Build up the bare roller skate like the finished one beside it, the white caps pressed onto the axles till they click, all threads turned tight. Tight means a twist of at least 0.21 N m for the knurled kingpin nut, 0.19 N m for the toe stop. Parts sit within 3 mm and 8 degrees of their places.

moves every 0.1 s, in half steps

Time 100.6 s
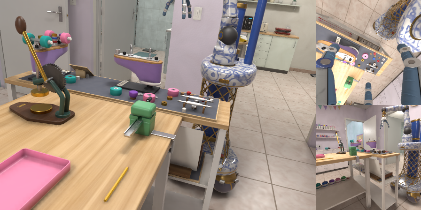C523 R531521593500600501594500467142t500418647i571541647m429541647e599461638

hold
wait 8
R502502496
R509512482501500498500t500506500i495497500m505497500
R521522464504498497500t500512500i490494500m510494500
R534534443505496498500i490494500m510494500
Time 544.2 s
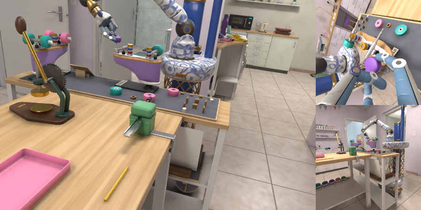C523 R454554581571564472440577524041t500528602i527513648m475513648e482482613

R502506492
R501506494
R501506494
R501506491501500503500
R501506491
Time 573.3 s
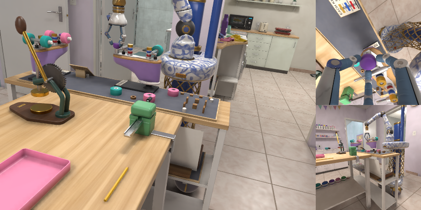C523 R454561577500600500598500518040t500472646i524514646m476514647e514460617

R500500500501588498500t500499500i496498500m505497500
R500500500501604498500t500499500i496498500m502499500
R500500500500608500500i496498500m500499499
R500500500500608500500t500504499i496498498m505496497
R500500500500606500500t500509497i490495495m512492494
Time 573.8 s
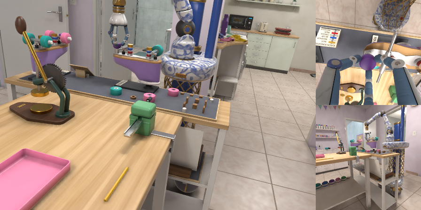C523 R454561577500600500571500430037t500472646i522512647m478514647e515460614

R499500502500606500500t500514495i485492492m517489492
R499500502498608499500i484492492m517488492
R499500502498608499500m517487492
R499500502501608498500
R501500503501608498500m516486492
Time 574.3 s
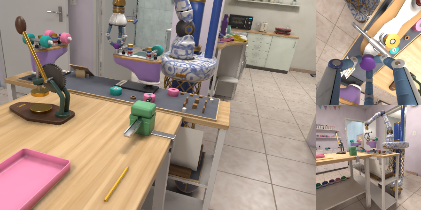C523 R454561577500600500476500403033t500475646i521511646m480515646e516460612

R501500503501606498500
R501500503500606500500
R501500503500608500500
R503500502499608497500e501500498
R503500502499608497500
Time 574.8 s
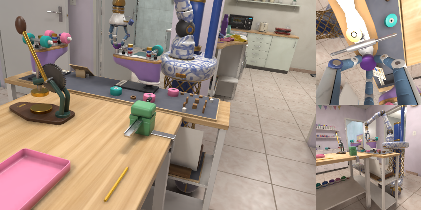C523 R454561577500600500404500471033t500475646i521511646m480515646e517460610

R503500502500608500500i484493493m515486492
R503500502500608500500
R503500502499608497500
R503500502499606497500i483494493
R504500500500606500500
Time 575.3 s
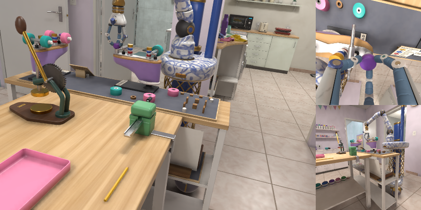C523 R454562577500600500426500567033t500475646i521511646m480515646e518460607

R504500500500608500500
R504500500500608500500
R503500499501606498500
R503500499499606497500
R503500499498608499500e503498499
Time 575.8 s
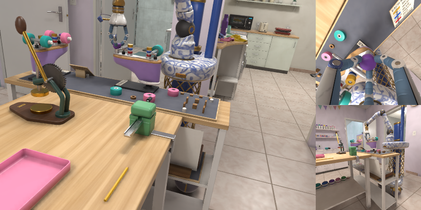C523 R454562577500600500520500598033t500475646i521511646m480515646e519460605

R503500499500608500500
R504500498500600500500i482495493m515485492
R502500497500560500500
R501500498500520500500
hold
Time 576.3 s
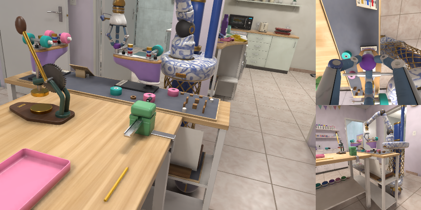C523 R454562577500600500578500563033t500474646i520511646m479514647e520460604

hold
Rt500509497i487496495m512489494
R502500497t500503499i496499498m504496498
Rt500499500i501500500m499500500
Rt500499500i501501500m499501500
R501500498t500498500i501501500m498501500
Rt500498500i501501500m498501500
Rt500497500i501501500m497501500
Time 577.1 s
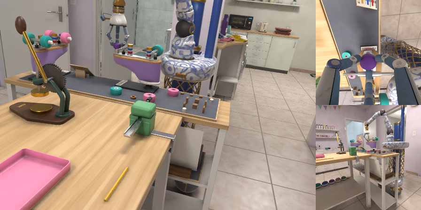C523 R454562577500600500578500563040t500471646i524513646m477515647e520460604

Rt500499500i501501500m498501500
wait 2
Ri501501500m498500500
Ri502502500
R500500500500492500500t500499500
R500500500500454500500
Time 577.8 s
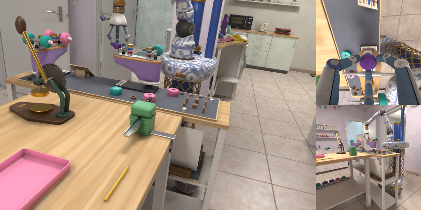C523 R454562577500600500573500569044t500470646i526515647m474516647e520460604

R500500500500414500500
R500498500500396500500
R500498500500392500500
R500500500500392500500
R500500500500392500500m500499500
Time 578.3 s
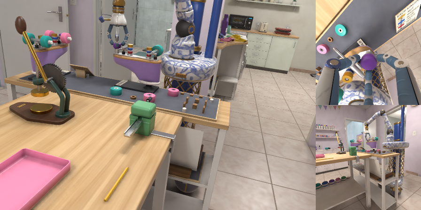C523 R454562577500600500481500598045t500469646i527515647m474516647e519460606

R500500500499392502500
R500500500499392502500
R500500500500392500500
R500500500500392500500
R500500500500392500500
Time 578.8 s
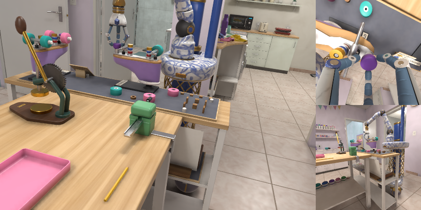C523 R454562577500600500406500533045t500469646i527515647m474515647e518460608

R500498500500392500500
R500498500500392500500e494500515
R500500500499392502500
R500500500499392502500
R500500500502392501500
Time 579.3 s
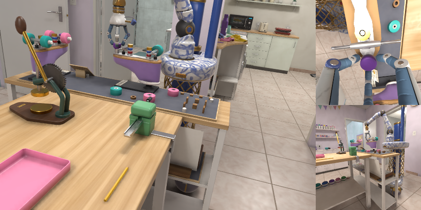C523 R454562577500600500424500435045t500469646i527515647m474515647e517460611

R500500500502392501500
R500500500500392500500
R500500500500392500500
R500500500500392500500
R500500500500392500500
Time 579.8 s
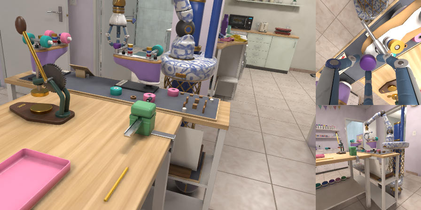C523 R454562577500600500518500402045t500469646i527515647m474515647e516460613

R500500500500392500500
R500500500500392500500
R502500501499392502500
R502498501499392502500
R500498500500392500500e491502516
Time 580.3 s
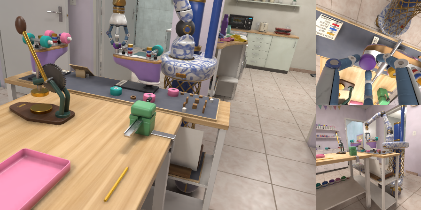C523 R454561577500600500594500466045t500469646i527515647m474515647e515460615

R498500499500392500500
R500500500499400502500
R502500501499438502500
hold
R500500500500498500500
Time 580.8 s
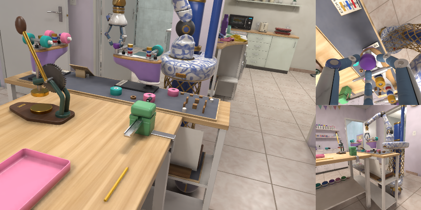C523 R454562577500600500597500524045t500469646i527515647m474515647e513460618

hold
Rt500502500i498499500m503499500
R500498500500506500500t500505500i496498500m505497500
R498500499500518500500
R498500499500554500500t500505500i496498500m505497500
R500500500501590498500t500499500i496498500m505497500
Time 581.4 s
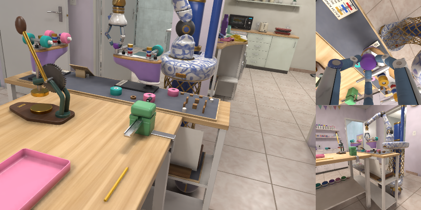C523 R454562577500600500600500504037t500473647i523513647m478513647e514460617

R502500501501604498500t500501500i499499500m502499500
R500500500500606500500t500506497i493496497m507495496
R499500502500608500500t500513495i488494494m512491493
R499500502501608498500t500516494i484492492m516488491
R500500500501606498500t500514495m515487491
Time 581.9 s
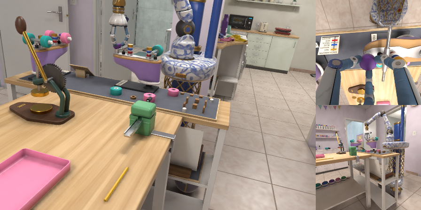C523 R454562577500600500555500417034t500474646i521512646m479514647e515460614

R500498500500606500500
R502498501500608500500i486491494
R502498501500608500500m515486492
R501498503498608499500
R501498503498608499500e501500498
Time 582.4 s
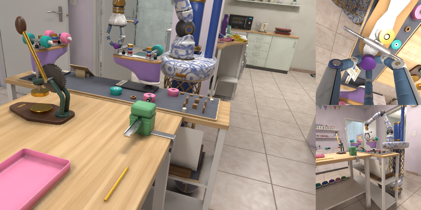C523 R454562577500600500457500410033t500474646i520513646m479514647e517460611

R502498501501608498500
R502500501501608498500
R502500501500606500500
R503498502500606500500
R503498502498608499500m515485491
